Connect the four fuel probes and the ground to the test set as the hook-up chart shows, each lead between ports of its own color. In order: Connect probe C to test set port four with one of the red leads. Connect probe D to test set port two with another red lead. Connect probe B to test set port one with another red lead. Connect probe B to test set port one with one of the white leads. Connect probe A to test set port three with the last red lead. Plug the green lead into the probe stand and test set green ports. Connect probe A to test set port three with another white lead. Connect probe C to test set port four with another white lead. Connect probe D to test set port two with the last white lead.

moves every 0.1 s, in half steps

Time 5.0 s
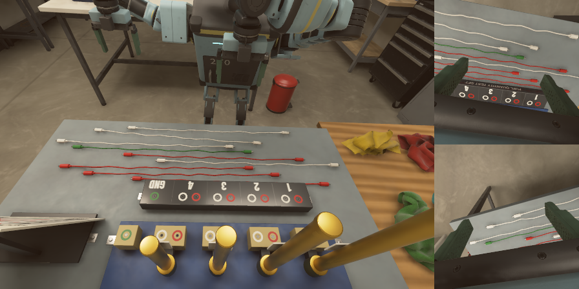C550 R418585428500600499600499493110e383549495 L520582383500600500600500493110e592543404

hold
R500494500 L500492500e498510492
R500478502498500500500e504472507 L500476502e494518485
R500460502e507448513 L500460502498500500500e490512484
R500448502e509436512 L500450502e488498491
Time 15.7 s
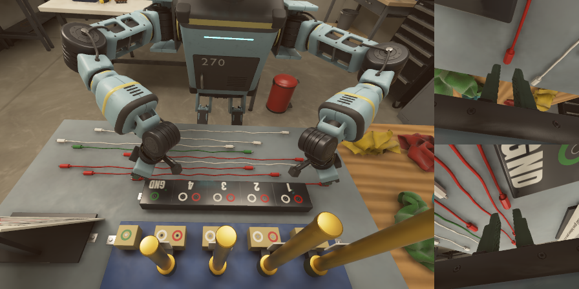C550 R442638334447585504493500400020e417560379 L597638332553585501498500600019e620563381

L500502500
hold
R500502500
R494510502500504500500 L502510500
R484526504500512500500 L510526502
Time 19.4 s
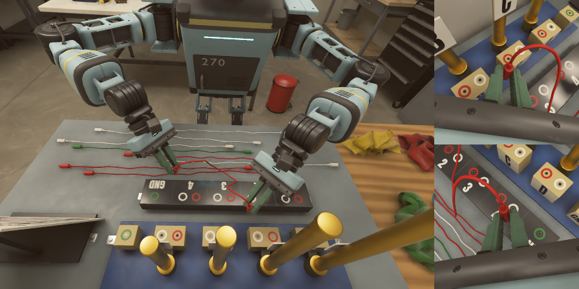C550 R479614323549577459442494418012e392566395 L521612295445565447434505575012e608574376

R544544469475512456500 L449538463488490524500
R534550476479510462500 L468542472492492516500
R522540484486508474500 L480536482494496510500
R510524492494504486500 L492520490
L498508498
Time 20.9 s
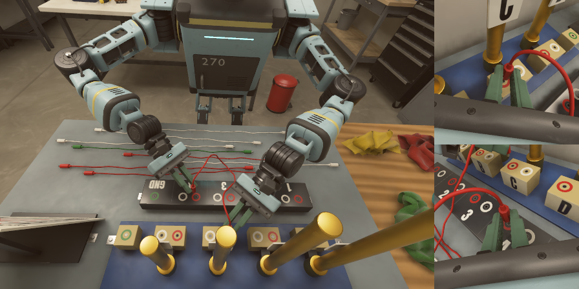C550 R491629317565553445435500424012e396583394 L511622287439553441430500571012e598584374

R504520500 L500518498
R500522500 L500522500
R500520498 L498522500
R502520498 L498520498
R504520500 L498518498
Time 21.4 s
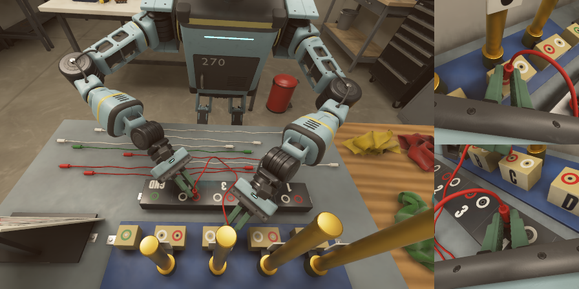C550 R492634316565552445435500424012e397587394 L511628287439553440430500571012e597587374

R502520500 L500520500
R496526502502500502500 L502524502
R496532502 L504532502
R496538502 L506534504
R496536502 L506534504
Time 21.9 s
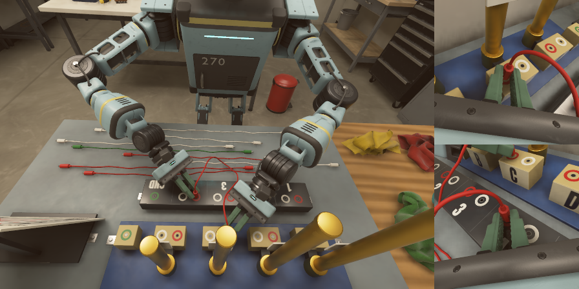C550 R492636316566550444435499424012e397589394 L510629286438550439430501571012e596589375

hold
hold
hold
R494520504
R494506504
R492502506
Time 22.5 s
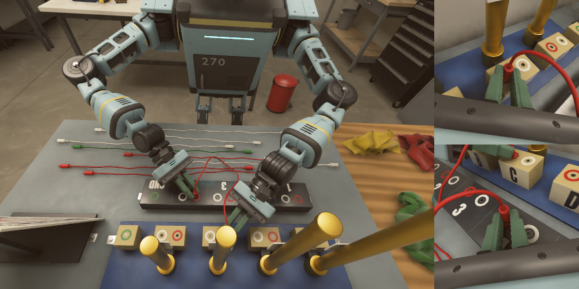C550 R492636316565551444435499424012e397589394 L510630286438550439430500571012e596590375

R492500508
R492508508
R492518506
R492528506e500500500
R492536506
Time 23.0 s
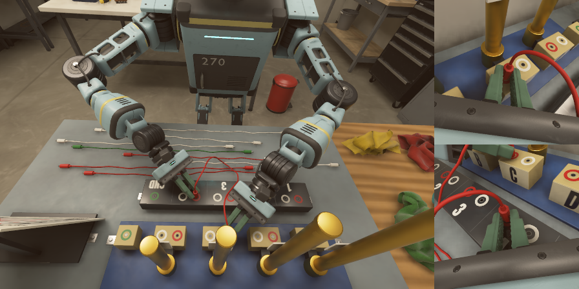C550 R492636316566550444435499424012e397589394 L510630286438550439430500571012e596590375

R492538506
hold
hold
R492518506 L504510504
R492502506 L504498504
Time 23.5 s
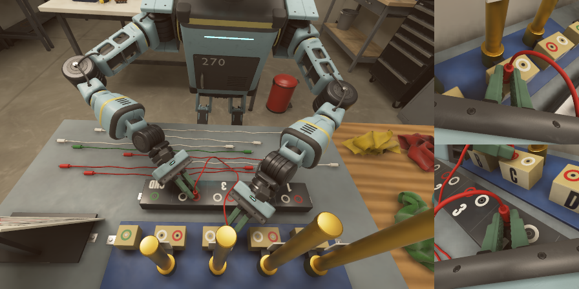C550 R492636316566550444435500424012e397589394 L510630286439551440430500571012e596589375

R494498506 L506496504
hold
hold
R492486506
R492474506
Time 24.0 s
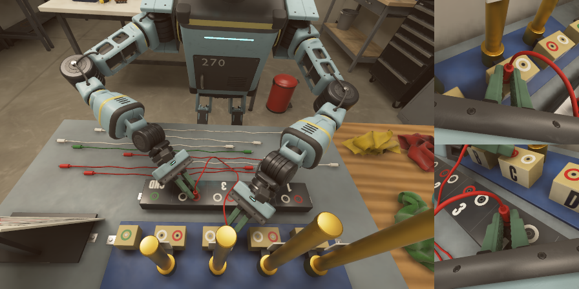C550 R492635316564554445435500424012e397588394 L510630286439552441430500572012e596589374

R494458506
R496444504
R496470504
hold
hold
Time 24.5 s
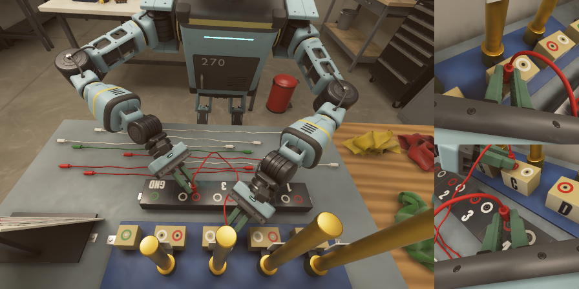C550 R491628317564553445435499424012e395583394 L510630286439552440430500571012e596589374

hold
hold
R502500502
hold
R504500504
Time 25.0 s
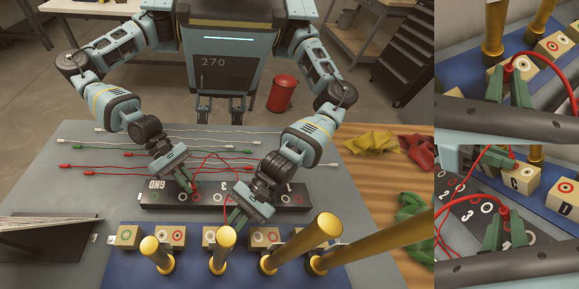C550 R491628317564553445435499424012e395583394 L510630286439552440430500571012e596589374

hold
hold
hold
R500502500508500508500e508476488
R500504500514500514500
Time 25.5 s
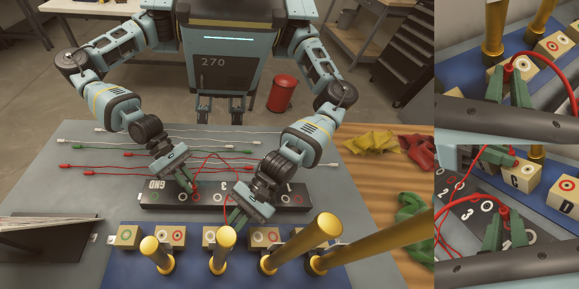C550 R491628317562557447435500424012e396582393 L510630286439552440430500571012e596589374

R502506500510500512500
R502518504
R500520502
R500520500
R502520500
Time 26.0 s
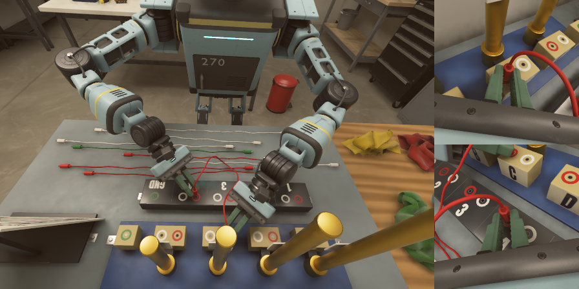C550 R491633317560561449435500424012e398581391 L510630286439552440430500571012e596589374

R504520500
R502518502
R498524504
R498528504
R496532504
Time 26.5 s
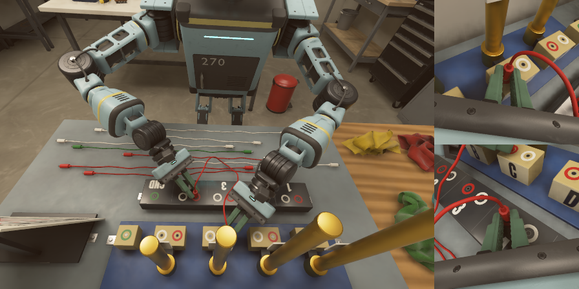C550 R492635316562559448435500424012e398584392 L510630286439552440430500571012e596589374

R496532504
hold
hold
R496512504e504490494
R498500504
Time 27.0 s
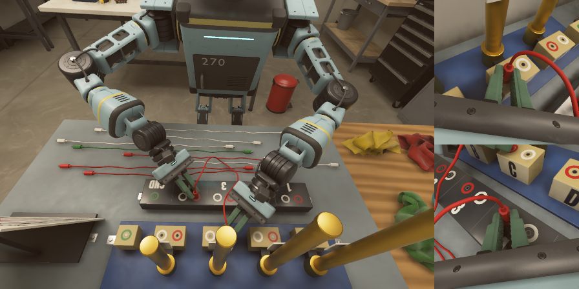C550 R492636316562559448435500424012e399584392 L510630286439552440430500571012e596589374

R498498504
hold
hold
R500498502500500500500 L500498502500500500500
hold
hold
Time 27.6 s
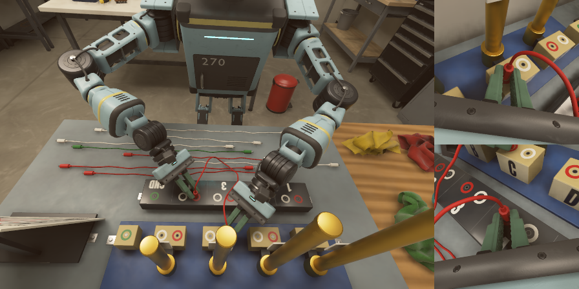C550 R492636316560561448435500424012e399583391 L510630286439552440430500571012e596589374

hold
R500500500 L500500500
hold
hold
hold
R500500500500500500510 L500500500500500500510
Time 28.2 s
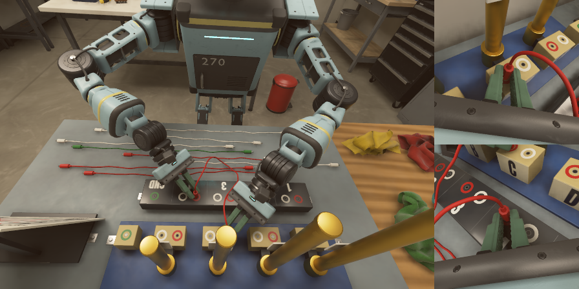C550 R492636316561561449435500424012e399583391 L510630286439552440430500571012e596589374

R500500500500500500508 L500500500500500500508
hold
L500500500
R494496504 L504496506500500498500
R478478520502500504500 L524482524504502490500
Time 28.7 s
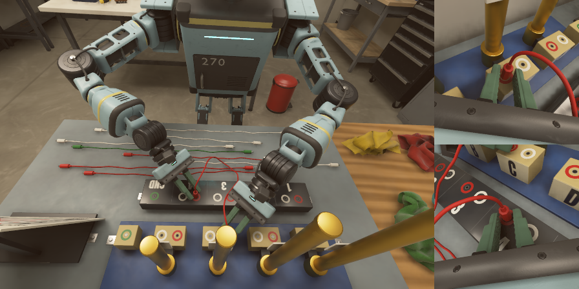C550 R492636317561561449435500424020e399583391 L510630287439553440430500571020e596588374

R461456537504498510500 L545464541510506480500
R451436547508492520500 L553448551516512468500
R449430547512486530500 L553448553519518458500
R449434541517484538500 L551454553521520452500
R445448537519484540500e492434508 L547466553523520452500
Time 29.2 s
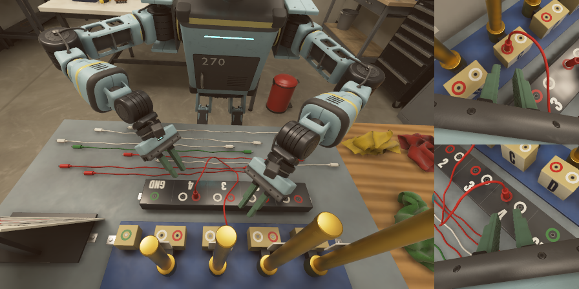C550 R480622326552574456441494420020e390568397 L522620298451573452439510578020e606573375

R432466533519482542500e492446510 L545478553523520454500
R414482529519480544500e494460510 L543490555521518456500
R396498523519480548500e494470510 L541500557519518456500
R384508520521480550500e496476508 L541506557519518458500
R376516520521480552500e498480506 L543512561519516458500
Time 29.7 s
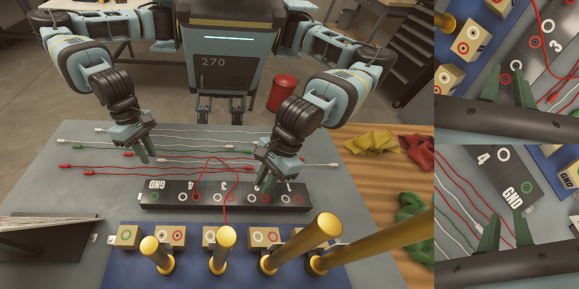C550 R455617334519596478462486409020e388558400 L535616314483595475460516590020e605561375

R374518516521480552500e498482506 L545516561519516458500
R372520516521480552500 L541518559519516458500
R376526516521480550500 L541524557519516458500
R384534514519482548500 L541532557519518456500
R392544512517482546500 L541540555521518454500
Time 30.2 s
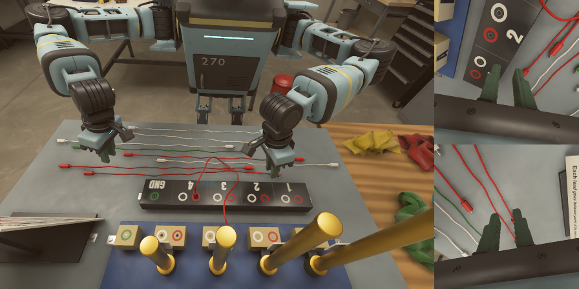C550 R422622338477597494484490402020e388556401 L546622329518598491480513597020e601557374

R398560511517482544500e506514490 L541556553521518452500
R408566509517484540500e508516488 L537564547519518454500e456520487
R428556507512488532500e508516488 L529558538517514464500e458520489
R452538505506492522500 L518538524512510476500e470516492
R478520504504496512500 L510518512506506488500
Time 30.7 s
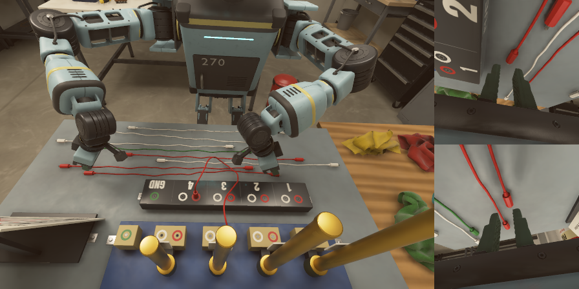C550 R401636339449586500498499400020e389560399 L555636340551586501497501600020e592562371

R494508502 L504506504502502496500
hold
hold
hold
hold
R498500500
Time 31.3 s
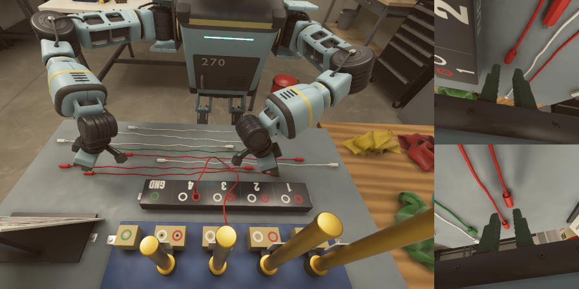C550 R401637340447585501499500400020e389561399 L555637341553585501498500600020e591562371

R498500498
hold
hold
R500504500 L502502500
R492518496498498500500 L508516502500506500500
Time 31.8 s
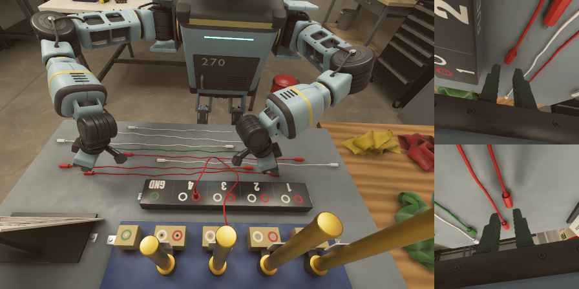C550 R400638339447585501499500400020e389561399 L556637341553585501498500600020e591562371

R486532494498496500500 L514532506500514500500
R486536494500496500500 L516538506500516498500
R492530494500496500500 L510534502500516498500
R496526498 L504526500500510500500
R498520500 L502520502
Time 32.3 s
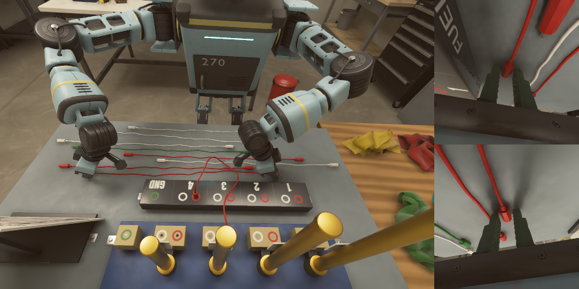C550 R398646338447585499502500400020e390565398 L558646341553585495510500600020e593566371

R500512500
L500504500
hold
R500506500500500500480 L500504500500500500480
hold
hold
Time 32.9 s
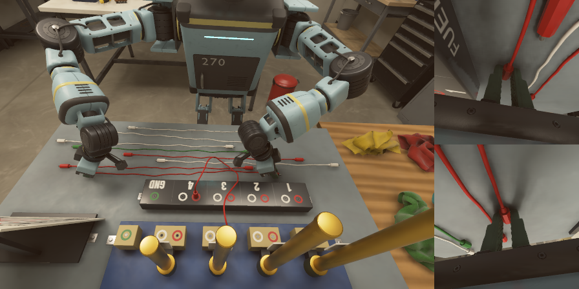C550 R398646339447585499502500400012e390565398 L558646342553585494510500599013e593566371

hold
hold
hold
R502494524 L498492524
R505478554 L497478554
R507456582498500498500 L495456582498498504500
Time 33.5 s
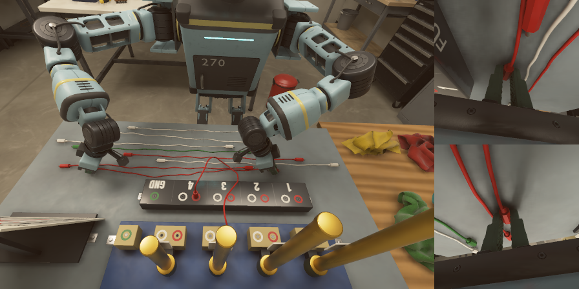C550 R398645344447585498502500400012e386564402 L558645347553585494510501599012e595565371

R511442592498504494500e449474575 L489442592498496510500
R521430568494508484500e457474571 L479428568492488524500
R530420532490514474500e467476560 L470420532489480538500
R538424503488516468500e479484542 L468426502487478546500
R544428483486516466500e490484524 L470430482485478548500
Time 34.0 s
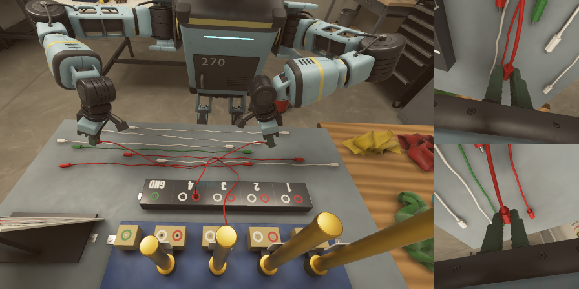C550 R404626358462592495493492401012e376558418 L552626361530595491497510599012e609555377

R559446463483518464500 L476446470485480544500
R575458443481520460500 L481458460487482538500
R589474425481520456500 L487472452488484534500
R595484413479520456500 L489478446488486534500
R597490411477520456500e525498458 L491482442486486534500
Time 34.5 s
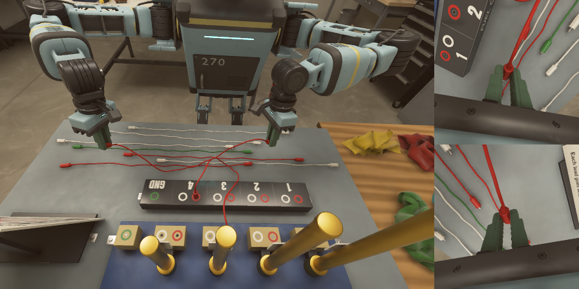C550 R425616342495599484471483406012e380556413 L547615350498598482476517596012e622555384

R599488409477522456500 L493484440486486532500
R597486409477522456500 L495484438488486532500
R597488409477520456500 L495484436488486532500e524514516
R595486409477520456500 L493484438486486532500
R595486409477520456500 L493484440486484532500
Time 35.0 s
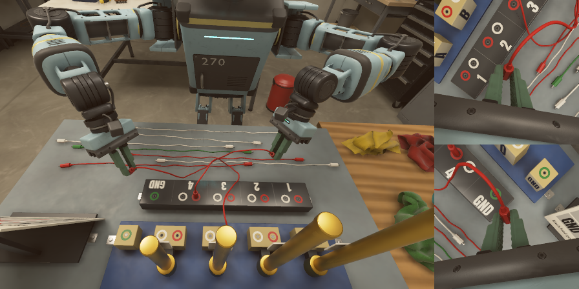C550 R451613318529588463446483417012e388559400 L545611334472591469458518589012e628559388

R593486409477522456500 L495488444488486532500
R591490409477522456500e543524455 L497494448488486530500
R585502417479520460500 L495506450486484534500
R573516425481518464500 L493520450485482538500
R555540441484514470500 L493550460485480542500
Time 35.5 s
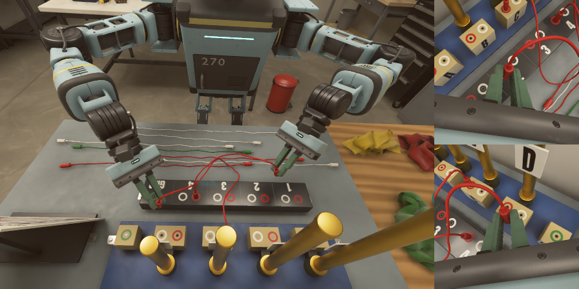C550 R475612296549565442428494431012e400566389 L544611320452575454441511580012e632568391

R537558455486512476500 L492572472483480544500
R524558470490508484500 L494572486485484538500
R514544482494504490500 L494556496490490526500
R506524492 L498530502494494514500
L498510502
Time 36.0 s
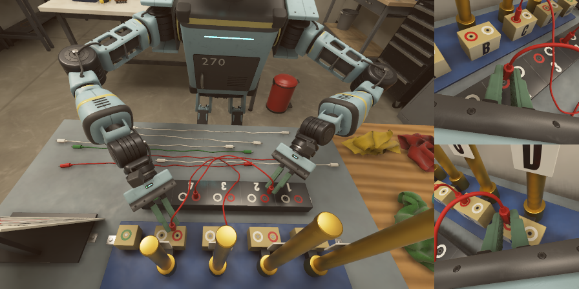C550 R482624289554553435423500436012e406577385 L542625315440553441430500571012e635585396

hold
hold
L500502500
R500502500 L500502500e500492496
R502512496498502500500 L498512500
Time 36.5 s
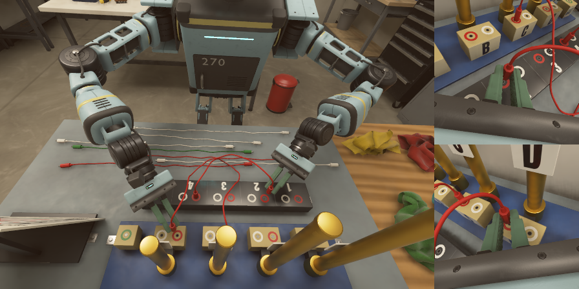C550 R482624288554553435423500436012e406577385 L542626315440553440430500571012e635585396

R506524494 L498522500
R508528494 L498526498502500500500
R504526496e512506496 L498524498
R500520498 L498522498
R500518498 L498518498
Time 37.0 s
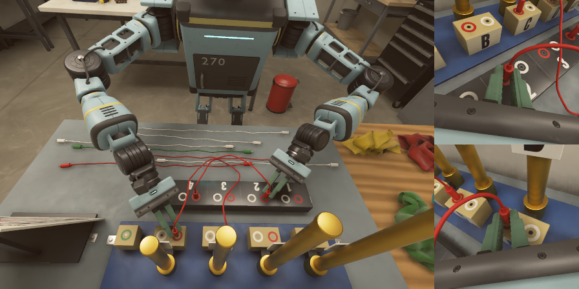C550 R483630287554552434423499437012e409579384 L542632315440553441430500571012e634587395

R502522500 L498522500
R496530502 L500524502
R496534502 L504530504
R496538502 L504536504
R496538502 L504536504
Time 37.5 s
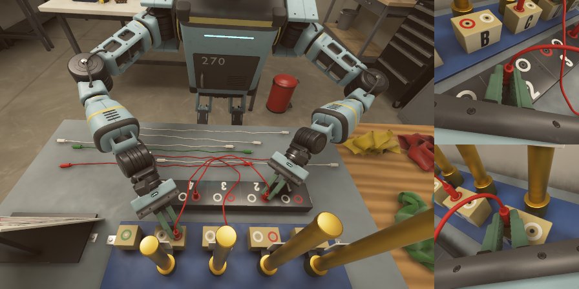C550 R483632287555550433422500437012e410582384 L541634315439550439430500571012e633590396

hold
hold
hold
R496516504 L504514504
R496502504 L504500504
R496498504 L504498504
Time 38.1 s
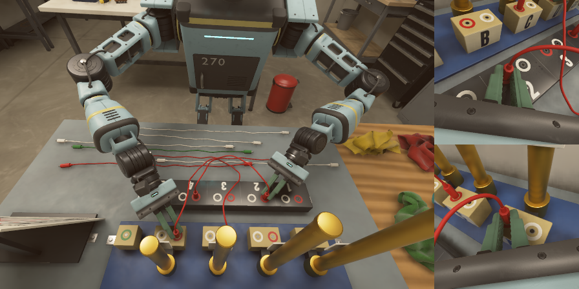C550 R483632287554551433423500437012e409582384 L541634315439552440430500571012e633590396

hold
L504498504500500498500
hold
R500498502500500500500 L500498502500500500500
hold
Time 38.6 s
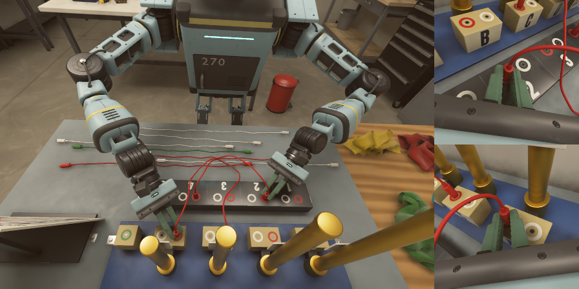C550 R483632287554552434422500437012e409581384 L541634315440553440430500571012e633589395

hold
hold
L500500502
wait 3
R500500500500500500510 L500500500500500500510
R500500500500500500508 L500500500500500500508
hold
hold
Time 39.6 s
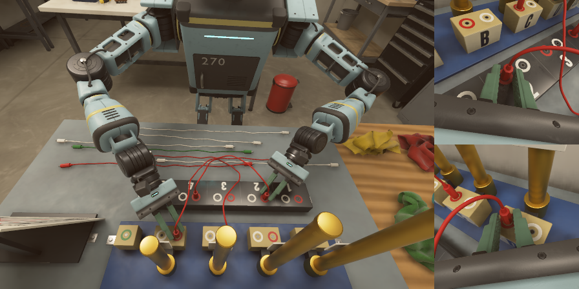C550 R483632287554552434422500437020e409581384 L541634315439553440430500571020e633589395

R500502502
R488490514 L514490514504502494500
R470472534502500502500 L535474536508504486500
R459454547504496508500 L547456545512508474500
R461448551508492516500 L549448547517512462500
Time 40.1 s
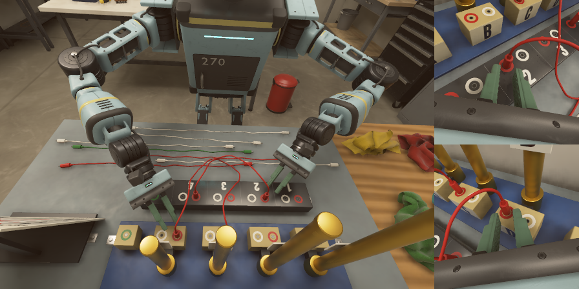C550 R478627293553555435423498436020e402578388 L547629321444562445432503573020e638581398

R465450546512490524500 L543446543521516454500
R467456542516488528500 L535452542525516452500
R463462541518486530500 L521460540525516452500
R453470541518486532500 L507470538525516452500e457442459
R435484545518484536500 L496482534521514456500
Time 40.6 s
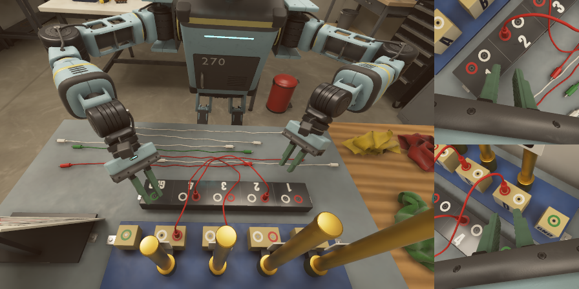C550 R467615304542574448432489428020e395565393 L555618332470589467447514584020e635564393

R415496551521482542500e480460522 L488490528517512462500
R401508555525482548500 L482498524518510466500
R393512556525480548500 L476502522516510468500
R387516556527480548500 L472506524516510470500
R385516556525480548500 L468508524514510470500
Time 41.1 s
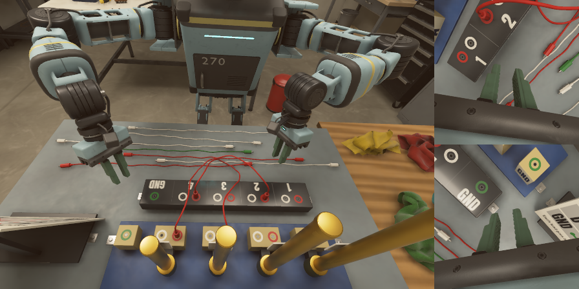C550 R443616317518593468450480416020e389557399 L551617338495598481459516590020e620557383

R385514556525480550500e486478520 L466510524514510470500
R385514558525480550500 L466514522514510470500
R385516556525482550500 L470514522514508470500
R385520554525482548500 L472514520514508472500e424492475
R389528552525482546500 L468524522516510468500e410500475
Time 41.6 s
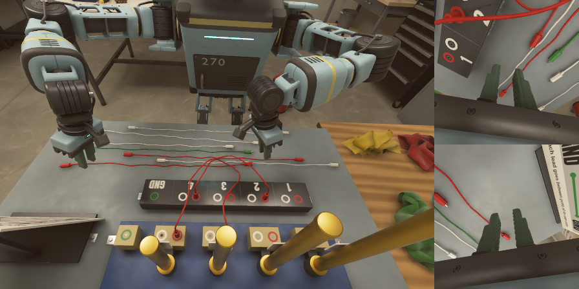C550 R410620332474596489477483404020e385554405 L542621345524597494473513595020e600555374

R395536549523482544500 L464534524519512462500e392514476
R399550547523482544500 L464548527521514456500e380530480
R399562545523484542500e488534510 L468560524521516456500e374526490
R415558539519486536500e488536508 L474556520517514462500e386524500
R436544529512490528500e492530508 L480540512512510472500e414522505
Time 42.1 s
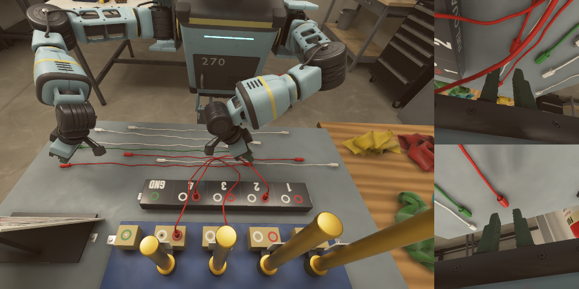C550 R383633344442581500496497400020e382560408 L534634351558581505488502599020e570561370

R466524516506494516500e496520504 L490524508506504484500e448514505
R488510506 L498512504502502494500
hold
R500498500
R500500500500500500500
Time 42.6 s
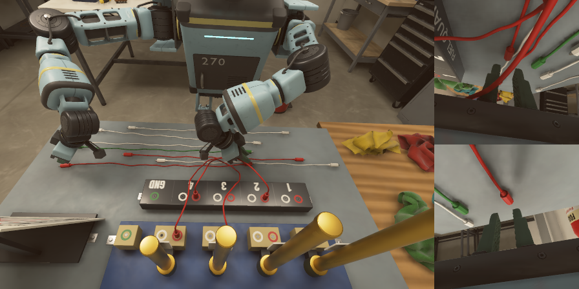C550 R379636346436577500499499400020e381563409 L533637352564576506491500600020e563562371

R494512498500492500500 L504510498500500506500
R484528496500482502500 L514526498500498512500
R480536496500476502500e486524520 L518534500498498518500
R486534496500474500500e486526520 L512534500498500520500
R492530496500480500500 L506526500498500514500
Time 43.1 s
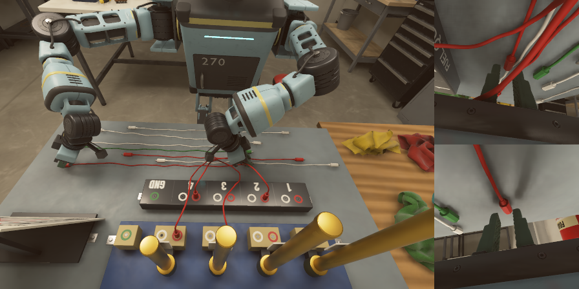C550 R376643345436577491514500401020e379567412 L535643352555583506490500599020e571564370

R496524498 L502520500
R498514500 L500514498500500502500
R500506500
L500502500
R500504500500500500480 L500502500500500500480
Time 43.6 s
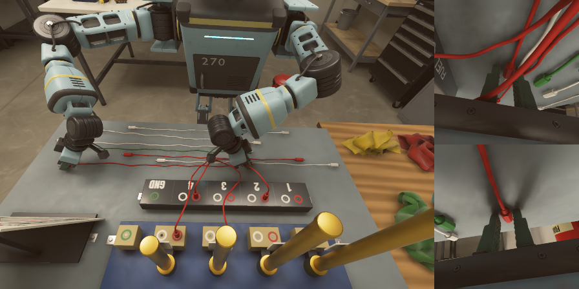C550 R375646345437576488518500402020e379568413 L536646352553585506490500599020e572565370

hold
hold
hold
hold
hold
R502484520 L498484520
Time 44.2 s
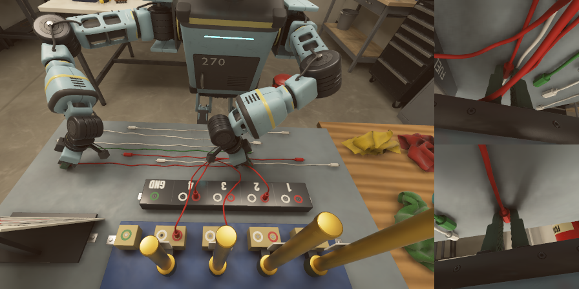C550 R375646346436576488518500402012e379568413 L536645352553585506490500599012e572565370

R507462544500502498500 L495460542498498502500
R515428554498504492500 L485428550492494512500
R525406548496508484500 L475408540486488524500
R538402527494512478500 L474402514483484536500
R552412503494514474500 L480410490481482542500e574444517
